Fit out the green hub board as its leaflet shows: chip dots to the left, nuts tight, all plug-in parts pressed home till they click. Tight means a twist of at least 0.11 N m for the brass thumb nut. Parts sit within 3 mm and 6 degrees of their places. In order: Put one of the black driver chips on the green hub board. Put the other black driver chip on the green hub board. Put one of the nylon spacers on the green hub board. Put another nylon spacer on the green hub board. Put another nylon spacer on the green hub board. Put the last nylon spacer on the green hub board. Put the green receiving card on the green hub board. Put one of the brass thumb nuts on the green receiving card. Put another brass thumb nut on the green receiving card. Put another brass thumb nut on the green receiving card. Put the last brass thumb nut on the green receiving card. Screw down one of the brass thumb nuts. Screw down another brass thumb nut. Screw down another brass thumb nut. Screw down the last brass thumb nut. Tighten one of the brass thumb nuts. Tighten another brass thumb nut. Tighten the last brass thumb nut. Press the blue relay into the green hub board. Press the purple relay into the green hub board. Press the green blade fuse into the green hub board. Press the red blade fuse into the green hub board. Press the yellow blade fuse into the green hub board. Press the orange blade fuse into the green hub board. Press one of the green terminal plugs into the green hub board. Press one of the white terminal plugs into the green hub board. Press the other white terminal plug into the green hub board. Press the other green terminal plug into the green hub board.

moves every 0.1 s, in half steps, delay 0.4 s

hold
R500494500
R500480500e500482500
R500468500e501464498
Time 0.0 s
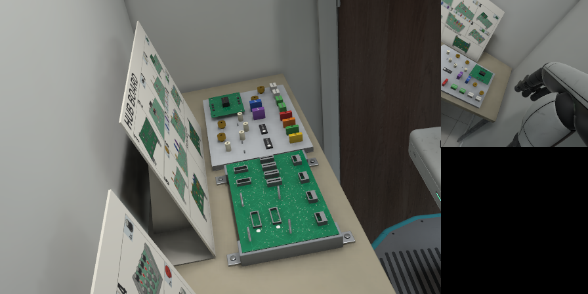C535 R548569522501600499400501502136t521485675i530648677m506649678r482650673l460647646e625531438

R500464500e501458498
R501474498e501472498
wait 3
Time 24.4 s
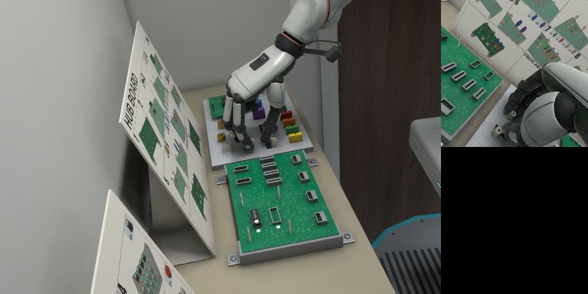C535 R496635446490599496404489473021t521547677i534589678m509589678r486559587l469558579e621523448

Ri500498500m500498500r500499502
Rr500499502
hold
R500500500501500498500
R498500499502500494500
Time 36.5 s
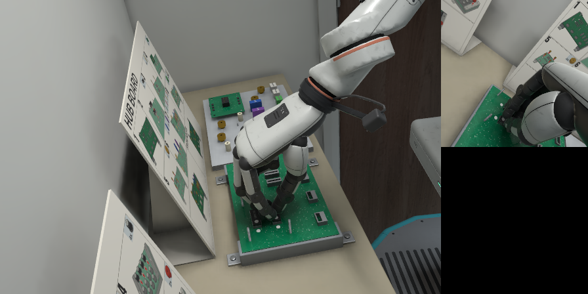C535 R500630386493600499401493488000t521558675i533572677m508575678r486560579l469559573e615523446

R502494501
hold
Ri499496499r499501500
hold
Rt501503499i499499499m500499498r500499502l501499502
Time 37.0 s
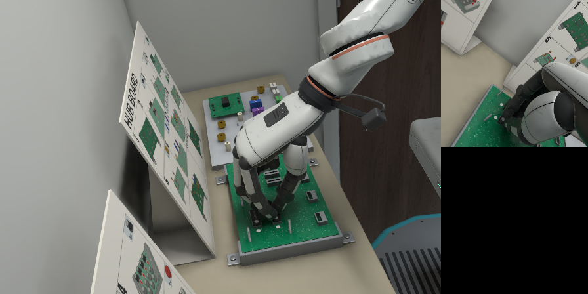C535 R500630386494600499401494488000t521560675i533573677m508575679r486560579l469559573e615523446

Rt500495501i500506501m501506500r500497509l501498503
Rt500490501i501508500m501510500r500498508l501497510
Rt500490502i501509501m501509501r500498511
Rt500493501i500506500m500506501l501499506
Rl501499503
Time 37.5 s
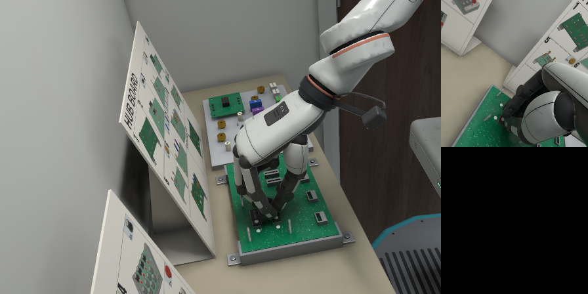C535 R500630386494600499401494488000t521560675i533574677m508573677r486560581l469559574e615523446

Rr500500502
Rl500500502
Rl500500501
hold
hold
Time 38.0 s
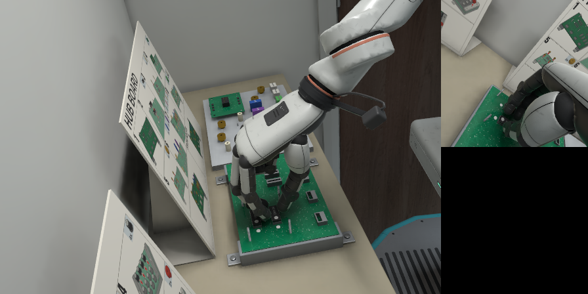C535 R500630386494600499401494488013t521550676i534584678m509583678r486557594l470556584e615523446

R500484503
R500474503
R502478501
hold
hold
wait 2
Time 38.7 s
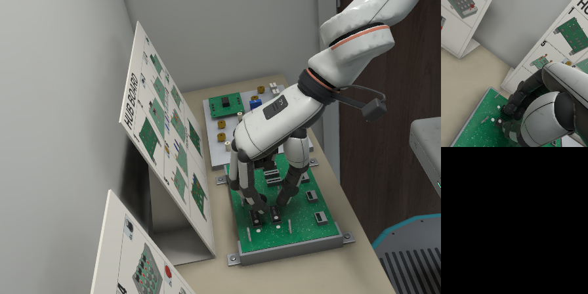C535 R500626386494600499401493488013t521550676i534584678m509583678r486557594l470555585e617523447

hold
Rt499493502i500509503m499496496
Rt499474504i498531505m498482479
Rt500454503i496547503m499475452
Rt501449498i492549497m501486441
Rt501460495i493536494m502498452
Rt500477495i492518495m501503475
Ri495508497
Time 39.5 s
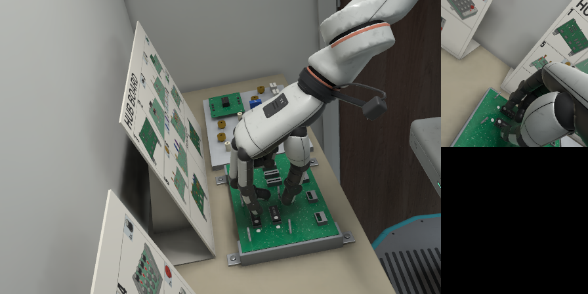C535 R500626386494600499401494488042t520526681i532613683m507565655r486557594l470555585e617523447

hold
R499498504t500503501i499498501
R496492517t500509502i499492502
R491486534t500511501i500489501
R483486556t500512500i500488501
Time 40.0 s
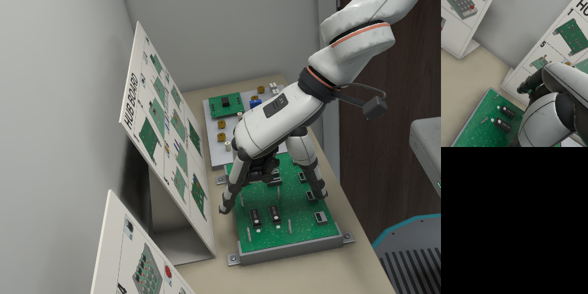C535 R500626386494600499401494488099t521485675i522648676m509562606r486557594l470555585e617523447

R477490574500500497500t500510499i500488500
R473494588501500496500t500510500i500488500
R469498596t500512500i500488500
R470500599501502498500t500513500i500488500
R471502597501502496500t500511500i500488500
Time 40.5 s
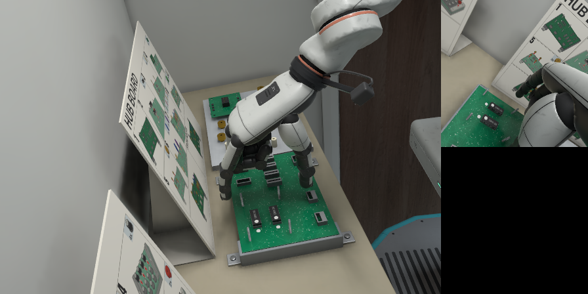C535 R496624397495600499401495488076t521500677i521633678m509562606r486557594l470555585e619523448

R471504597t500510500i500488500
R472508596502502497500t500510500i500488500
R473508591t500510500i500488500
R475510582t500509500i500488500
R479510571503502500500t500509500i500488500
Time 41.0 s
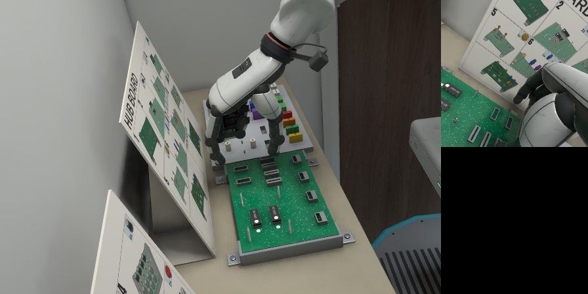C535 R489625423499600498401499488050t521517677i521613678m509562606r486557594l470555585e617523448

R483512556t500510500i500488500
R491514537t500510500i500487500
R496514525503500500500t500511500i500494500
R498506512t500511500i500495500
Rt500500499i500496499
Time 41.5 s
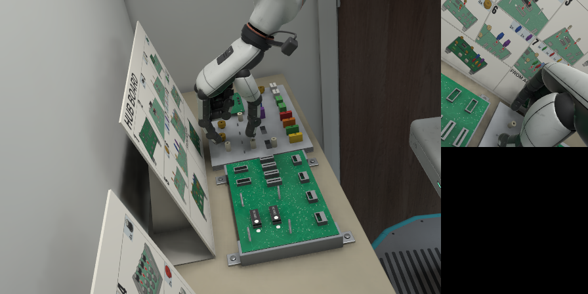C535 R483627443501600499401500490026t521531677i522595678m509562606r486557594l470555585e610524449

Rt500502499i501492498m500500497r500500498l500500498
R503500500500500500500t500503500i500499500m500500499r500501500l501500500
Rt500503501r500501500
R502498501t500503501m500500502r500500501l500500501
R499500502t500501500i500499500m500500501
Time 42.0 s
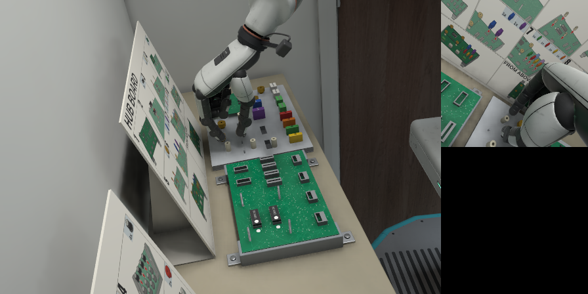C535 R482629446501600500401501490011t521541676i522584678m509562605r486557594l470555584e609524449

R493512499t500502500i500501500
R488526498t500502500
R488530498
R493524499
R499512502
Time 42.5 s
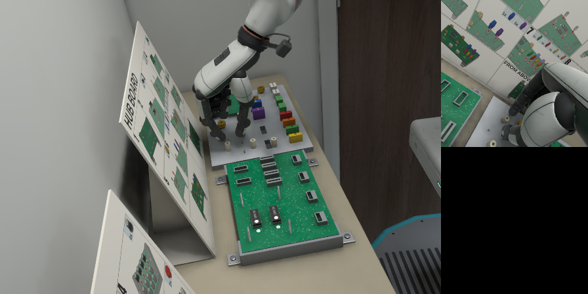C535 R481631446501600500401501490007t522545677i522585678m509562605r486557594l469555585e607524449

hold
hold
hold
hold
hold
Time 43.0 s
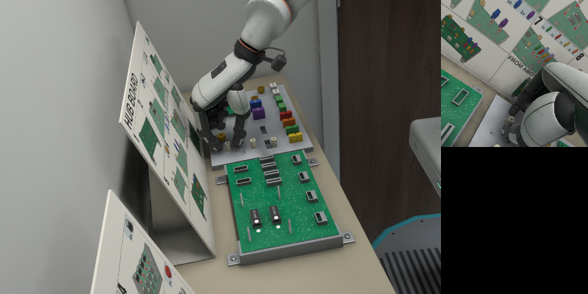C535 R479636446501600500401501490006t522547677i522586678m509562606r486557594l469555585e603525449

R501498498
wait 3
Rt499506500i500495500
hold
Rt500506500i501495500
Rt501506500i501494500
Rt501503499i501497499
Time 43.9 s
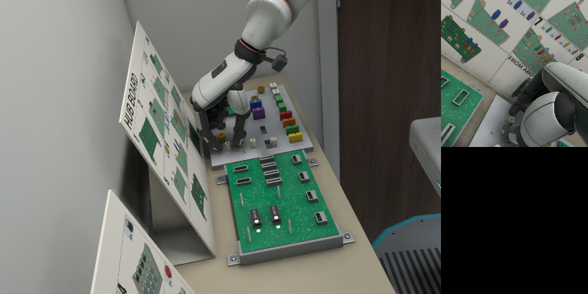C535 R479636446501600500401501490005t522547677i522585678m509562606r486557594l469555585e604525449

Rt501506497i501493497m500500497r500500497l501500498
Rt501510496i501490496m500499495r500500496l501501496
Rr500500496
Rm500500495r500500496l501501496
Rm500500495r500500496l501501497
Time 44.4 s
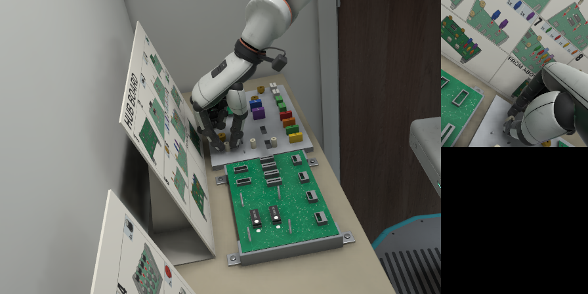C535 R479636446501600500401501490000t521552677i523581678m509562605r486557593l469555584e604525449

R502496501r500500496l501501497
R502492501m500500496r500501496l500501497
R502486501m500500496r500501496l500501497
R503480500
R503476500m500500496r500501496l500501497
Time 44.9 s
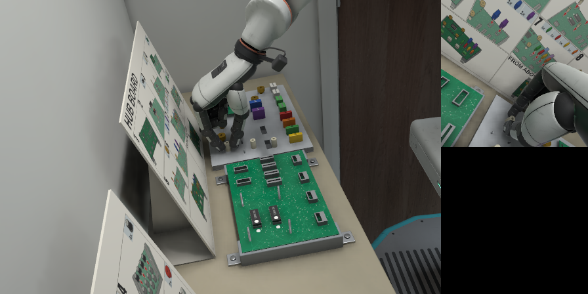C535 R479636446501600500401501490000t521552676i523580678m509561597r486557587l470557578e604525449

R502474501
R502480501m500501497r499501497l500501497
R502488501
Rm500502498r499502499
hold
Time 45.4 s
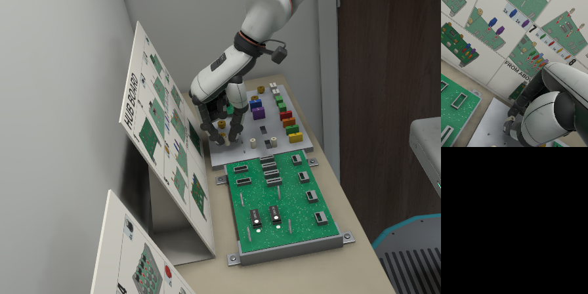C535 R479631446501600500401501490000t521552676i523580678m509562592r486558581l469559574e606524449

hold
R504490483
R507480462
R510478439
R513480420
R516484410
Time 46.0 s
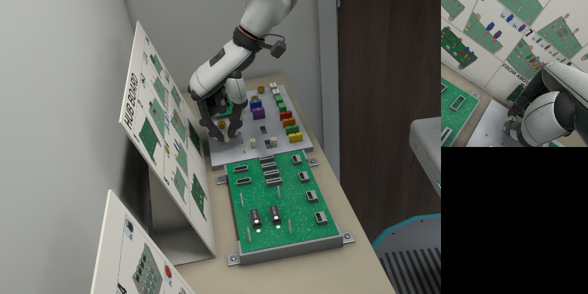C535 R479629446501600500401501490000t521552676i523580678m509564590r486560580l469559572e607524449

R515484407499500502500
R515486404
R516488403499498502500
R515492404
R516492403499500502500
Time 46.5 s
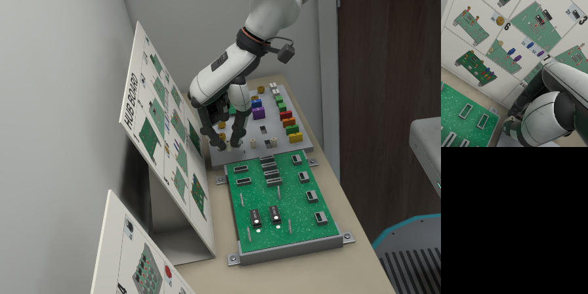C535 R482624426501600500401501490000t521552676i523580678m509564590r486560580l469559572e611524447

R515494404
R514494406
R515498414
R513498423
R511500435499498502500
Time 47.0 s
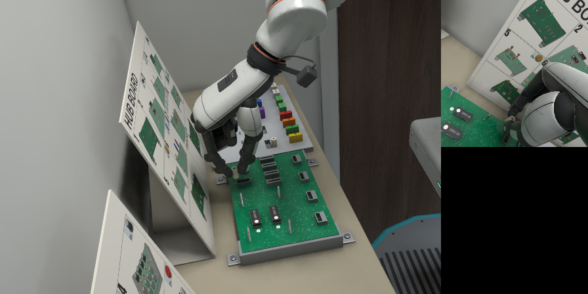C535 R485622399499600501401499490000t521552676i523580678m509564590r486560580l469559572e609524444

R509504451
R506506467
R505508478497500500500
hold
hold
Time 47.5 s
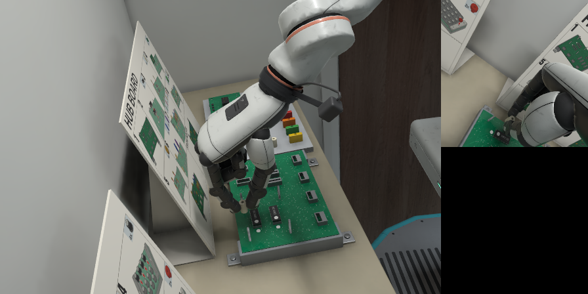C535 R488622378498600501401498489000t521553676i523580678m509564590r486560580l469559572e604525439

hold
hold
hold
hold
hold
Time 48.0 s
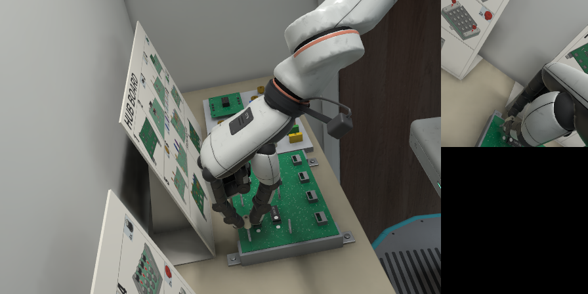C535 R488623374498600500401498490000t521553676i523580678m509564590r486560580l469559572e603525438

R502498504
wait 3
R502500501502500501500
R502502501
R502504501502500501500
R502502501
R503504502
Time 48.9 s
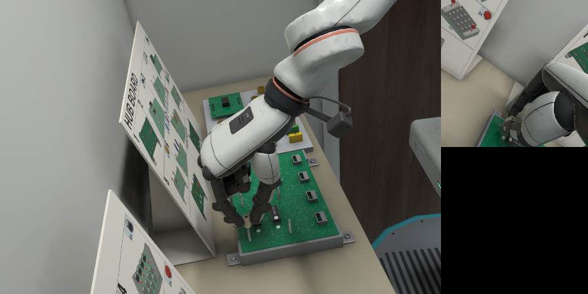C535 R488623374498600500401498490000t521553676i523580678m509564590r486560580l469559572e603525438

R503506502
R502504501
hold
hold
hold
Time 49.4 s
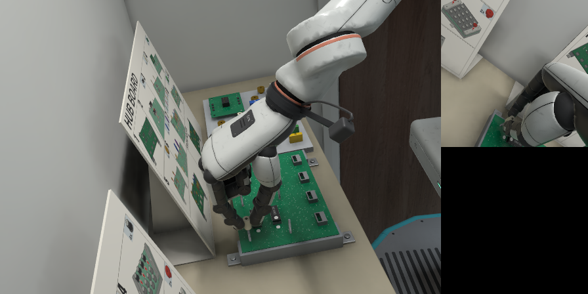C535 R489625374497600501401497489000t521553676i523580678m509564590r486560580l469559572e603525437

R500514503497500500500t502510497r500501499
R502530504496500499500
R502534504496500499500
R502522504
R503510502
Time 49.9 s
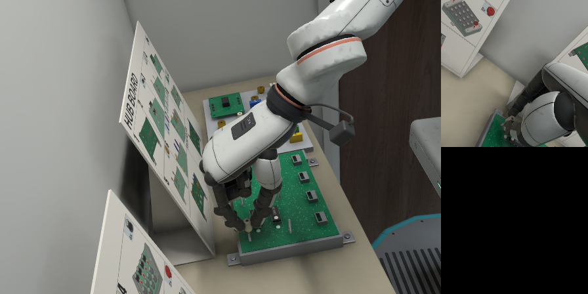C535 R489625374497600501401497489000t521553676i523580678m509564590r486560580l469559572e603525437

R502502501
hold
hold
Rt502507498i501493498
Rt500502499i500498499
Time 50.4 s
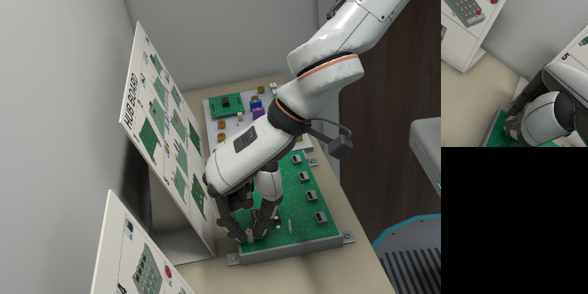C535 R489632374498600499401497490000t521553676i523580678m509564590r486561579l469559572e601526436

Rt500499500i500501500
Rt500499500i500501500
Rt500498500i500502500
Rt500498500i499502500
Rt500496500i499504500
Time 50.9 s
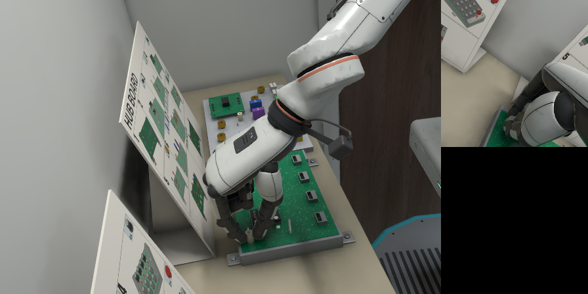C535 R489632374497600499401497490000t521552676i523581678m509564590r486561579l469559572e601526436

Rm500499502r500499502l500499502
Rm500501505r500496504
Rm500500507r500497509l500499506
Rm500496508r500499506l502496506
Rm499498509r500500504l501498508
Rr500500503
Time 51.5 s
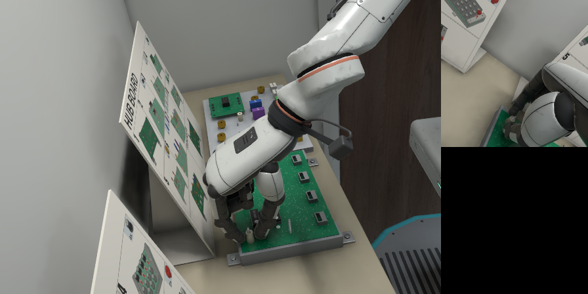C535 R489632374497600499401497490006t521547676i522585678m509564591r486560580l469559573e601526436

Rm499502505r500500503l500501504
Rm500500503r500500503l501500503
R502496504r500500503
R501482508m500500502r500500503
R502464517m500500501
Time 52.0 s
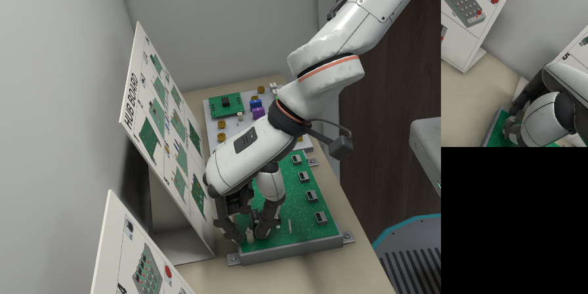C535 R489632374498600499401497490006t521547676i522586678m509562602r486557589l469556582e601526436

R503454541498504499500
R507456567498506499500r500500501
R508466589500506500500
R510476600501506498500
R509490604502508497500
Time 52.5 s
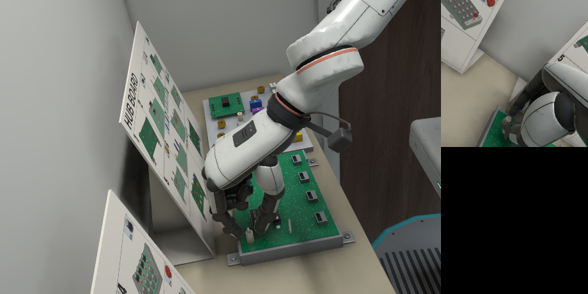C535 R489627376497600499401497490006t521547676i522586678m509562605r486557593l470556585e605525439

R510498603502508497500
R510502606501508498500
R510506603501506498500
R509510604502508497500
R510514603502508497500
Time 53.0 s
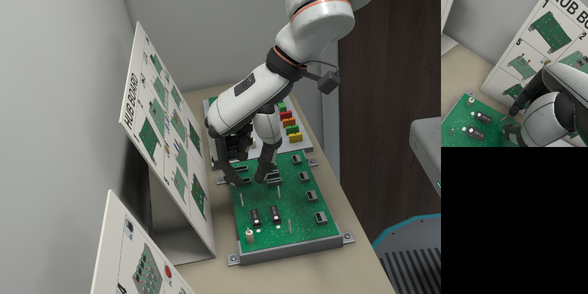C535 R491621401498600499400498496006t521547676i522586678m509562606r486557594l470556585e616523447

R509516597503506500500
R507518587503506500500
R507518572504506498500
R507518559
R505518542503504500500
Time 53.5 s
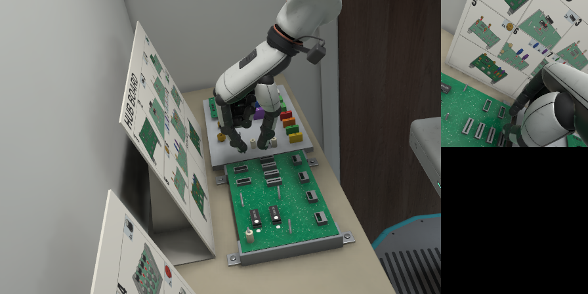C535 R494624429500600498400500503006t521547676i522586678m509562606r486557594l470556585e624523449

R502514527
R501508511
R502502504
hold
hold
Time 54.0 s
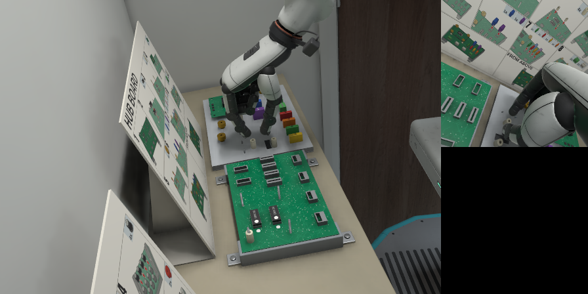C535 R496628445501600499400501507006t521547676i522586678m509562606r486557594l470556585e624523448

hold
hold
R500500500
hold
hold
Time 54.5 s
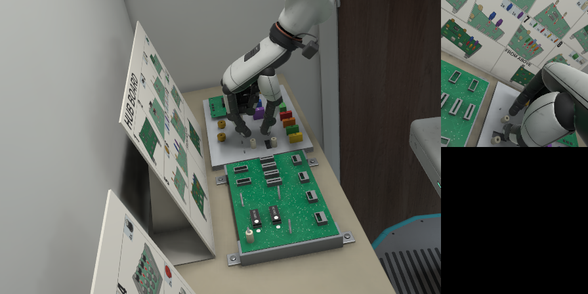C535 R496629445501600500400501507006t521547676i522586678m509562606r486557594l470556585e624523448

hold
R494514501
R487528500
R489530501
R493522502
R499512502
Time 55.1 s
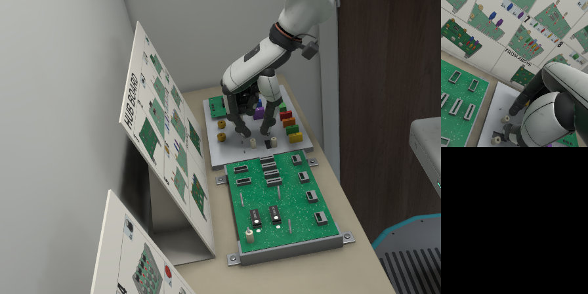C535 R495630445501600500400501507006t521547676i522586678m509562606r486557594l470556585e623523448

hold
hold
hold
hold
Rt501504500i501494500
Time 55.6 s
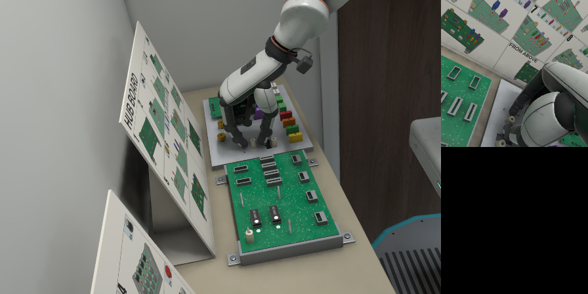C535 R493636445501600500400501507006t521547676i522586678m509562606r486557594l470556585e618523448

hold
Rt501504500i501494500
Rt500504500i500494500
Rt500501500i500498499
Rt500504499i501495498m500500498r500500498l500500499
Rt501508497i502492496m500499495r500500496l500500496
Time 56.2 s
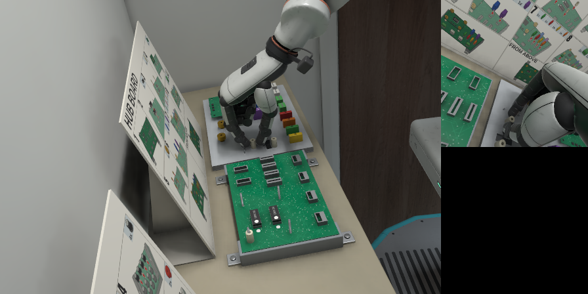C535 R493636445501600500400501507000t521550676i523581679m509562606r486557594l470556585e618523448

Rt501510497i502491497r500500496l501500496
Ri501490497m500500495r500500496l501501496
Rm500500495r500500496l501501496
R500498500r500500496
R500494500m500500496r500501496l500501497
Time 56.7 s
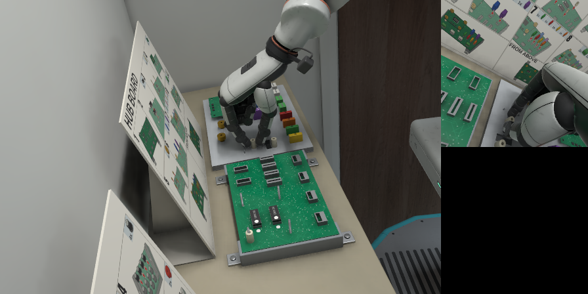C535 R493636445501600500400501507000t522551676i523579678m509561602r486557590l470556581e618523448

R502486501m500500496r500501496l500501497
R502480501
R502476501m500500496r499501496l500501497
R502474501
R500478500m500501496r499501497l500501498
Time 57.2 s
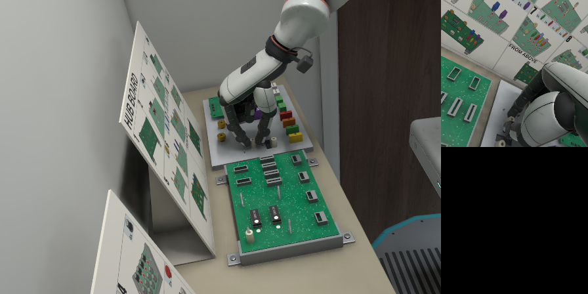C535 R493634445501600500400501507000t521551676i523579678m509562595r486558584l470558576e619523448

R500488500r500502498l500501498
hold
Rm500501499r500502499
hold
R501494493
